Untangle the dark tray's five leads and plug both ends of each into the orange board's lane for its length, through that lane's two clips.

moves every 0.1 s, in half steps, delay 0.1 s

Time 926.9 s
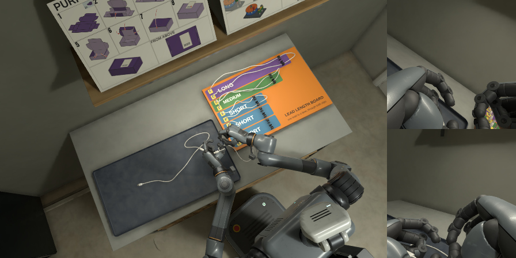C572 R515847352432572489443457571000t515538606i524549607m506545564r486543557e644845313 L507852350525535590594513469010t517472608i526435609m506456575r487460567e503845213

R522452511t502505498i500495497m500499504r500499503 L485516492e517506488
R525444514t503512494i499490493m500500502r500500502 L483516492e517506488
R531450524499500496500t502509496i499492495m500500501 L482514490e516506485
R536458537494500490500t501499500i500504500m500500503r500499503 L478510489e514504485
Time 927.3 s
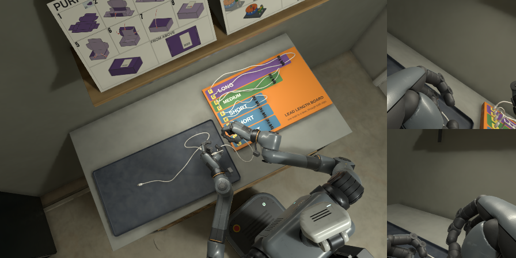C572 R519838355432572489444457571000t516539605i524548606m506544567r487542560e647842318 L505855349525535590594513469010t517472608i526435609m506456575r487460567e506846211

R539470550491498488500t501488502i502517502m500500506r500498506 L476506488e514504485
R545484562490498483500t500484504i502521503m500500507r500498506 L474500488e511502486
R547490569488500481500t500487503 L474498488e501498486
R547494571488500481500t500494501i500507501m500500502r500500502 L474498488
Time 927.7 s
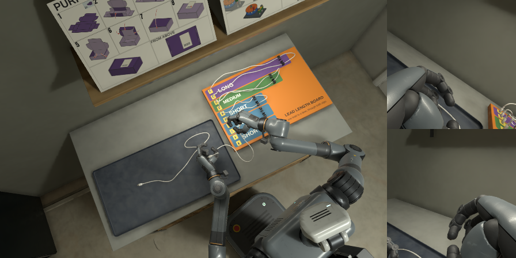C572 R528831365438577484440467572005t516531607i525561608m506544573r487540565e655830330 L499857346525535590594512469010t517472608i526435609m506456575r487460567e508847207

R547494571486498480500i500501500 L473500485
R548494573486498480500 L473498485e509500488
R546492573488500481500 L475496486e511502488
R547494571488500481500t501500500i500499500 L477494486e499498487
